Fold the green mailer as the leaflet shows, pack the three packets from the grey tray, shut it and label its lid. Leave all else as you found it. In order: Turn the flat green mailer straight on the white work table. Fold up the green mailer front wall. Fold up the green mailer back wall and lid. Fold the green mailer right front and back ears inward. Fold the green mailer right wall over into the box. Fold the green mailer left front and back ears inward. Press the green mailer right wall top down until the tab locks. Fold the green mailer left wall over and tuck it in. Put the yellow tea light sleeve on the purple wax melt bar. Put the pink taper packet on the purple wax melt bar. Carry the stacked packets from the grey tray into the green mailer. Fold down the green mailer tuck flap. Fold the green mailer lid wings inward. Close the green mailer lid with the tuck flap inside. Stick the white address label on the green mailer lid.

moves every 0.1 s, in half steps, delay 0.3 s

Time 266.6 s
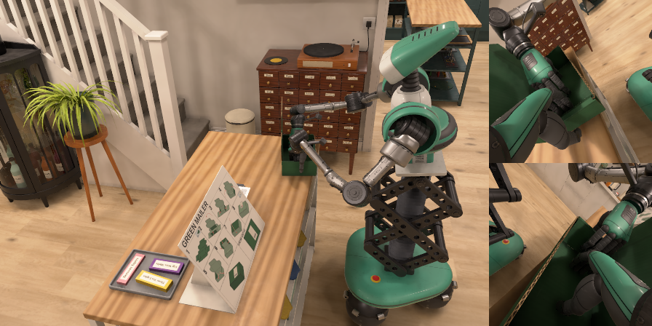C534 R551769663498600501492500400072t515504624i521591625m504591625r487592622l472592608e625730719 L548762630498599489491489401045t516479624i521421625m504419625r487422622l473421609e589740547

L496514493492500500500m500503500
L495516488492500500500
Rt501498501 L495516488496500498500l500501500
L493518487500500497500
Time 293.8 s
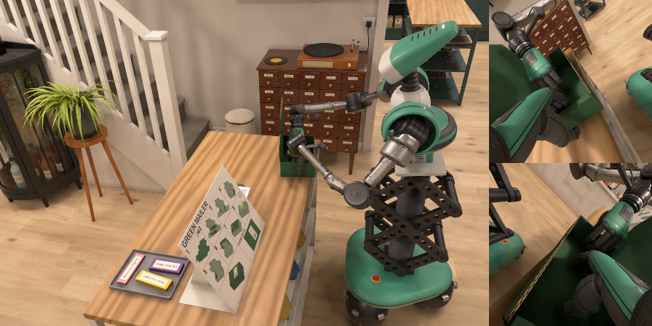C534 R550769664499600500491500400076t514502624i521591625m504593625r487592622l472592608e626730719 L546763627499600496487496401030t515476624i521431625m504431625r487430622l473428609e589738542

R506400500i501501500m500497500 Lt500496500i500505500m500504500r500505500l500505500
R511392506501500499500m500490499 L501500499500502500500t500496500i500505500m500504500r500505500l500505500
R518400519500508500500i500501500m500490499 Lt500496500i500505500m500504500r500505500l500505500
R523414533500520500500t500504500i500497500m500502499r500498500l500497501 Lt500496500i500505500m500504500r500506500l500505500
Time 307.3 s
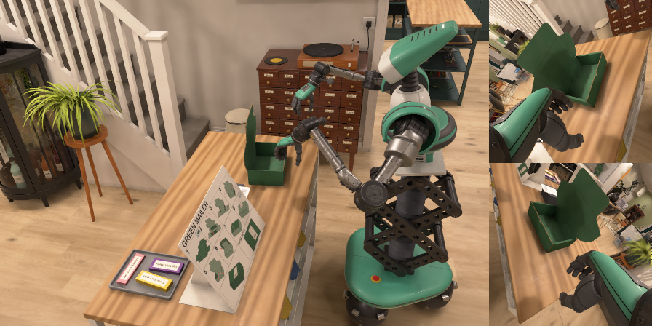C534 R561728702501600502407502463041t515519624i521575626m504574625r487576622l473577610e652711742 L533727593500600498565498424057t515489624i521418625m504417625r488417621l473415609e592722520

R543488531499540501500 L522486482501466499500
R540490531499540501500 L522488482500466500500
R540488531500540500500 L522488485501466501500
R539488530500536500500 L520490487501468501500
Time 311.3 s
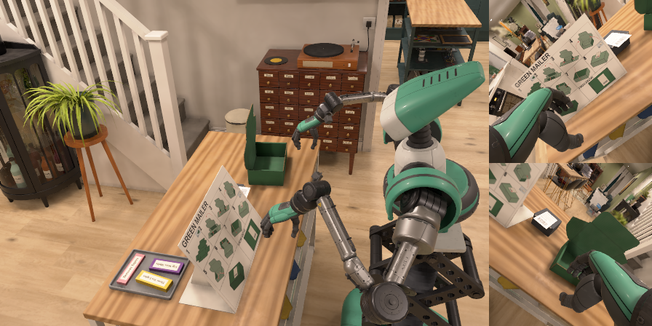C534 R549723608500600500402500518041t515519624i521575626m504574625r487576622l473577610e649690644 L514722480499600500594501465057t515489624i521418625m504417625r488417621l473415609e572718410

B500571501
B499570501
B500569500
B499568500
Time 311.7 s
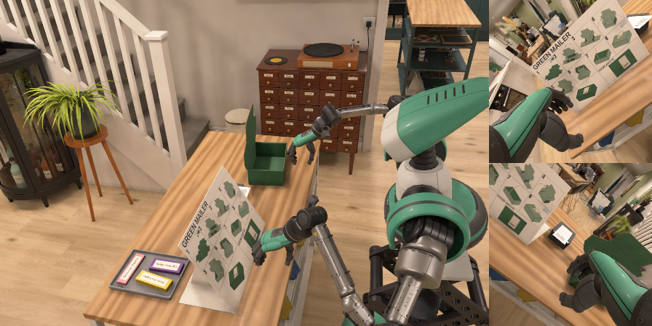C534 R541723580500600500402500518041t515519624i521575626m504574625r487576622l473577610e641690616 L507722452499600500594501465057t515489624i521418625m504417625r488417621l473415609e564718382

B500567500
B499566500
B500564500
B500563501
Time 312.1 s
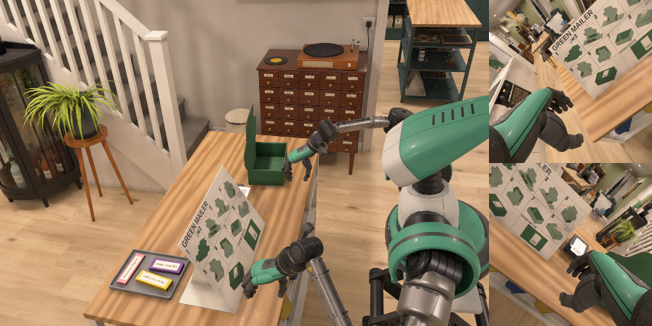C534 R534723553500600500402500518041t515519624i521575626m504574625r487576622l473577610e634691589 L500722425499600500594501465057t515489624i521418625m504417625r488417621l473415609e557718355

B500560501
B499558501
B499555500
B500553500
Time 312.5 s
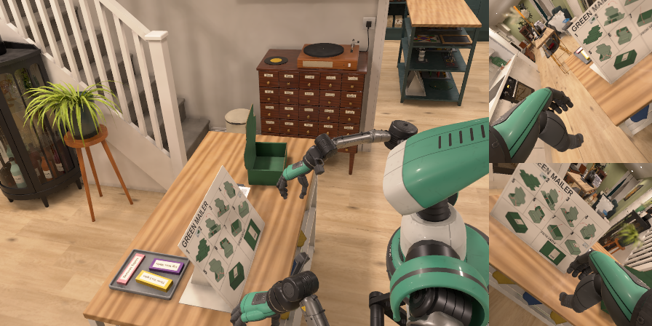C534 R527723527500600500402500518041t515519624i521575626m504574625r487576622l473577610e627691564 L493722399499600500594501465057t515489624i521418625m504417625r488417621l473415609e551718329

B500550500
B500547500
B499543500
B500540500
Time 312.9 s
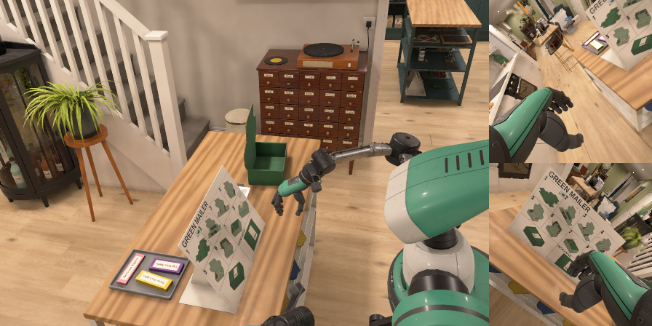C534 R522723506500600500402500518041t515519624i521575626m504574625r487576622l473577610e622691542 L488722378499600500594501465057t515489624i521418625m504417625r488417621l473415609e545718307

B500537501
B500533501
B499529500
B500526500
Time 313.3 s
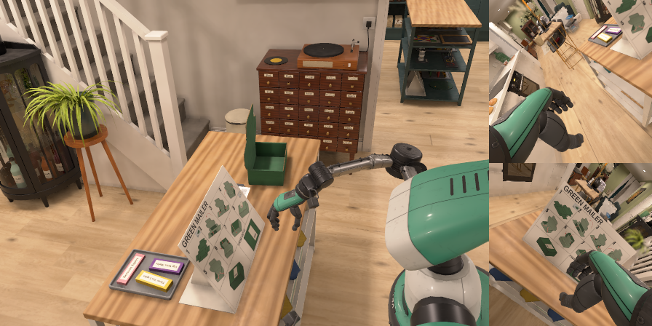C534 R517723489500600500402500518041t515519624i521575626m504574625r487576622l473577610e617691525 L483722361499600500594501465057t515489624i521418625m504417625r488417621l473415609e541718290

B500522500
B500518500
B499514500
B500510500
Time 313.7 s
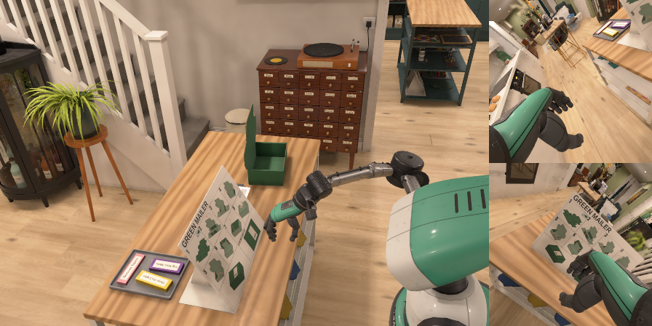C534 R514723478500600500402500518041t515519624i521575626m504574625r487576622l473577610e614691513 L480722349499600500594501465057t515489624i521418625m504417625r488417621l473415609e538718278

B500505500
hold
hold
hold
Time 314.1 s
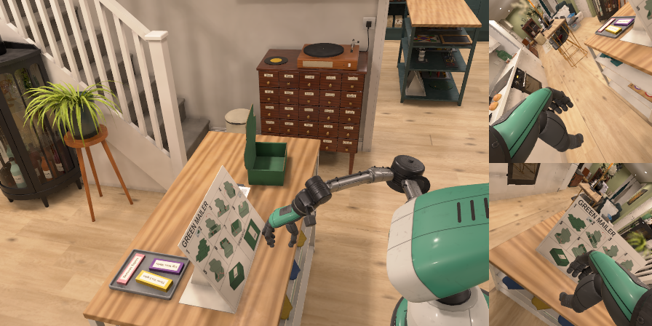C534 R513723472500600500402500518041t515519624i521575626m504574625r487576622l473577610e612691507 L479722344499600500594501465057t515489624i521418625m504417625r488417621l473415609e536718272

hold
hold
B500501499
B501504496
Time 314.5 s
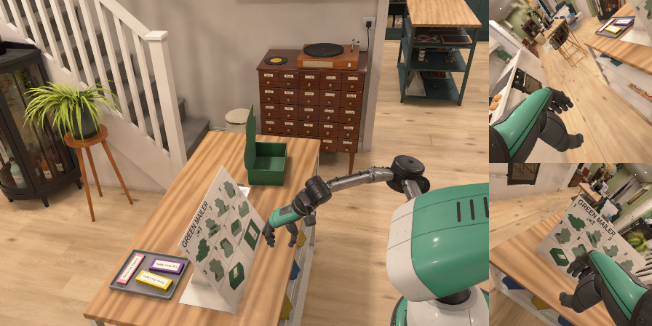C534 R513723473500600500402500518041t515519624i521575626m504574625r487576622l473577610e612691506 L479722345499600500594501465057t515489624i521418625m504417625r488417621l473415609e536718272

B503508491
B506514485
B508519479
B511525473
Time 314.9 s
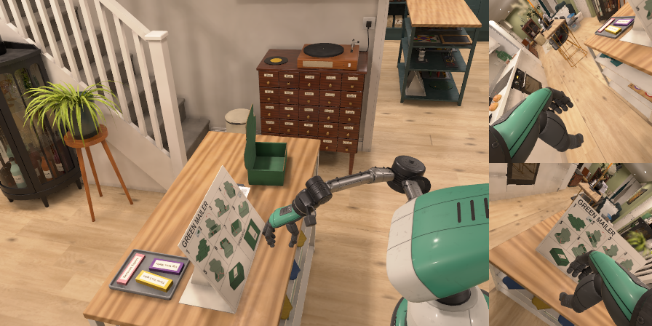C534 R513723473500600500402500518041t515519624i521575626m504574625r487576622l473577610e613691506 L479722345499600500594501465057t515489624i521418625m504417625r488417621l473415609e536718271

B513530467
B515535462
B516539457
B519543452
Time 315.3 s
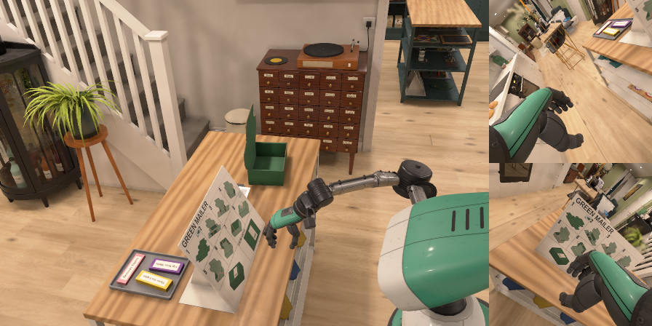C534 R514723471500600500403500524041t515519624i521575626m504574625r487576622l473577610e615690499 L471722345499600500591501459057t515489624i521418625m504417625r488417621l473415609e525718269

B521547447
B523551443
B525554439
B527558435
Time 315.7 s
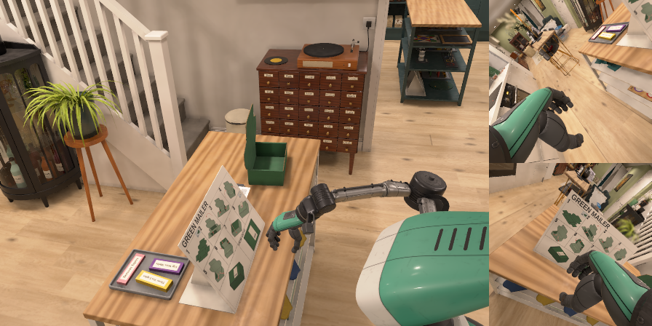C534 R515723467500600500407500536041t515519624i521575626m504574625r487576622l473577610e619690484 L457722348499600500585501448057t515489624i521418625m504417625r488417621l473415609e502718266

B528561432
B529564429
B531566426
B532568423
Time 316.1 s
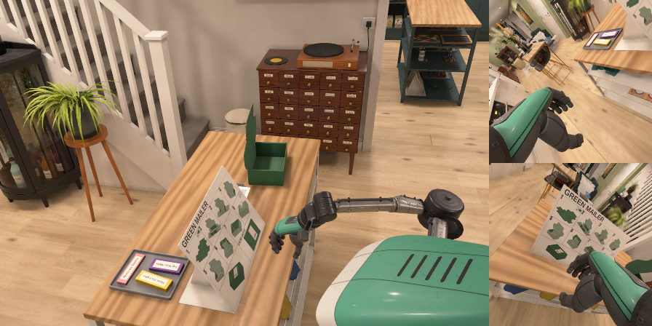C534 R516723463500600500415500552041t515519624i521575626m504574625r487576622l473577610e621690461 L438722355499600500575501434057t515489624i521418625m504417625r488417621l473415609e469718266

B533569421
B533571420
B534572419
B534572419
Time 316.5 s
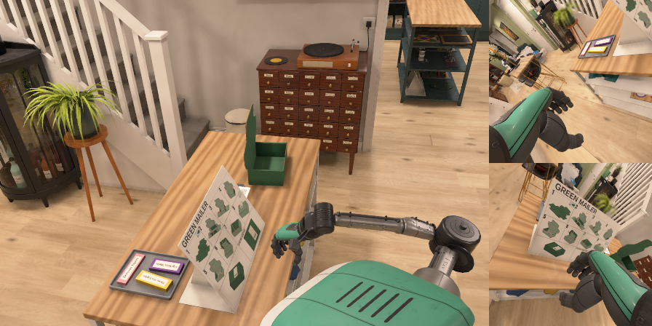C534 R516723456500600500427500569041t515519624i521575626m504574625r487576622l473577610e618690434 L417722368499600500559501419057t515489624i521418625m504417625r488417621l473415609e430718274

B535572418
B534572419
B534572419
B533571420
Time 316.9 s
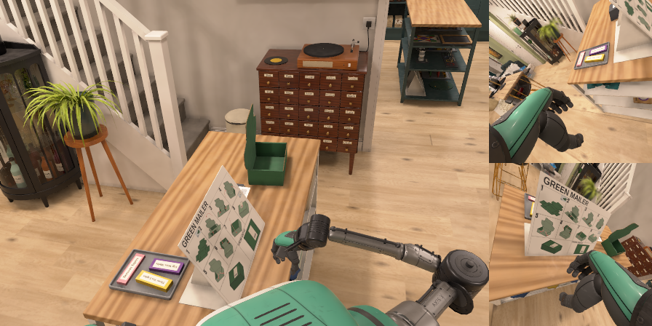C534 R515723450500600500445500583041t515519624i521575626m504574625r487576622l473577610e609690405 L398722386499600501539501408057t515489624i521418625m504417625r488417621l473415609e390718292

B533570421
B532568424
B531566427
B529563429
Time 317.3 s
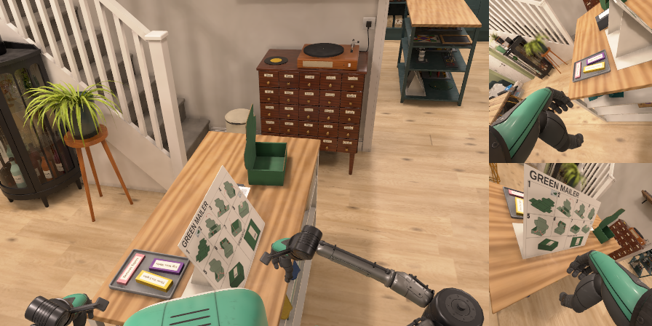C534 R512723444500600500465500594041t515519624i521575626m504574625r487576622l473577610e594690379 L384722408500600501517501402057t515489624i521418625m504417625r488417621l473415609e354718319

B528560432
B526557435
B525555439
B523551443
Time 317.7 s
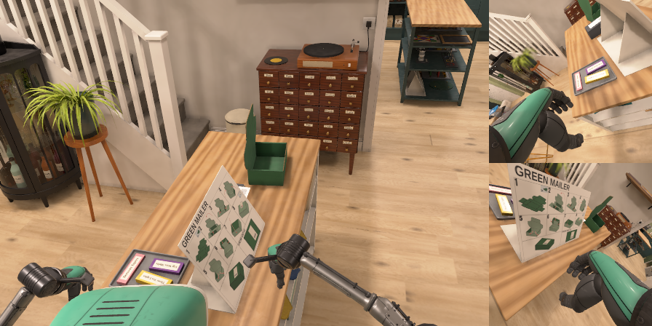C534 R508723440500600500485500599041t515519624i521575626m504574625r487576622l473577610e574690358 L376722431500600501497501400057t515489624i521418625m504417625r488417621l473415609e328718349

B521547448
B518542453
B516538458
B514534463
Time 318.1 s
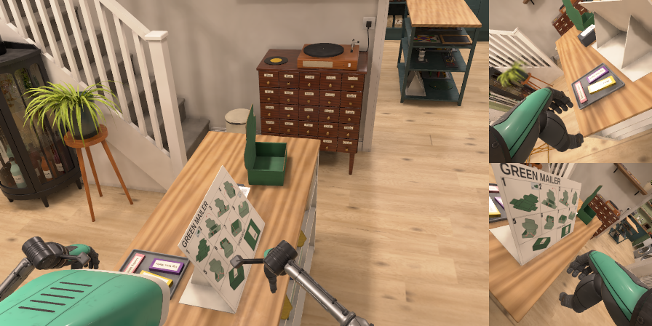C534 R504723437500600500502500600041t515519624i521575626m504574625r487576622l473577610e555690345 L372722450500600501480501402057t515489624i521417625m504417625r488417621l473415609e311718379

B512529468
B510524474
B508519479
B506514485
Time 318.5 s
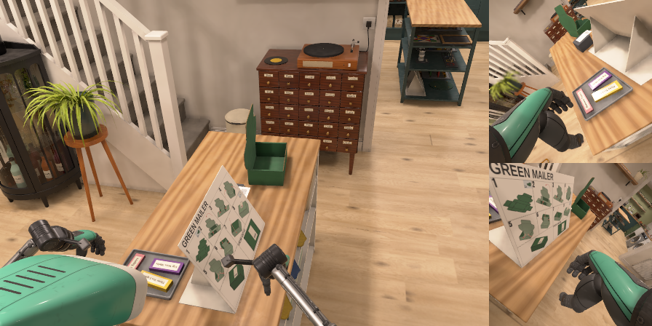C534 R502723435500600500514500599041t515519624i521575626m504574625r487576622l473577610e541690337 L372722464500600501469501405057t515489624i521418625m504417625r488417621l473415609e303718401

B503508491
hold
hold
hold
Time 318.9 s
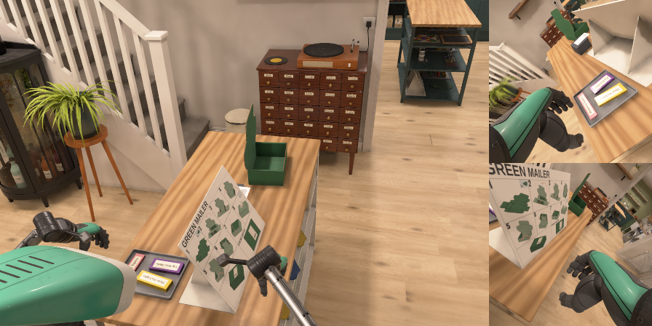C534 R500723434500600500519500598041t515519624i521575626m504574625r487576622l473577610e533690334 L373722470500600501464501407057t515489624i521418625m504417625r488417621l473415609e299718413

hold
hold
L532522508499502499500t500499500i500501500m500501500r500501500l500501500
L566544515497502494500
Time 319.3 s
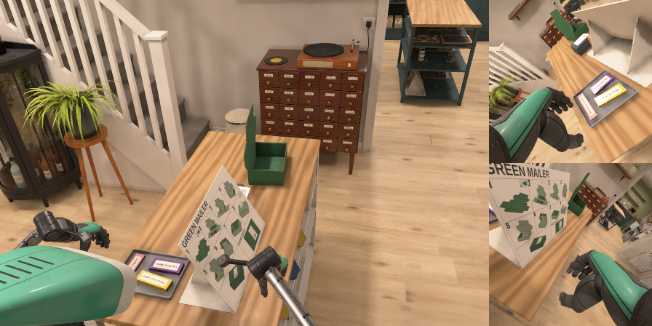C534 R501723434500600500519500598041t515519624i521575626m504574625r487576622l473577610e532691334 L373722470500600501463501407057t515489624i521418625m504417625r488417621l473415609e299718414

L587558520496504493500
L587558520497504494500
L586558519497504494500
L583560519499502493500
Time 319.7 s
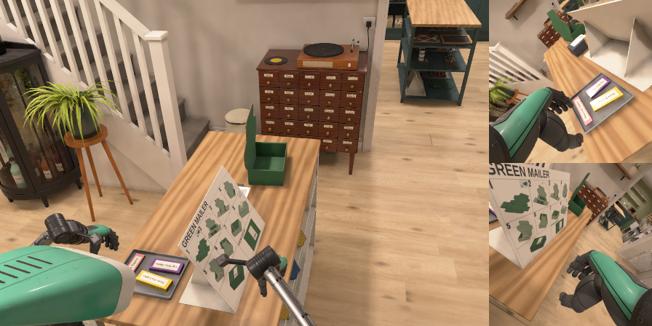C534 R500723434500600500519500598041t515519624i521575626m504574625r487576622l473577610e532691334 L381727472502600499463500407055t515488624i521418625m504418625r488417621l473416609e303721417

L574568518499502493500
L564576519499502496500
L542588519499502496500
L522592515
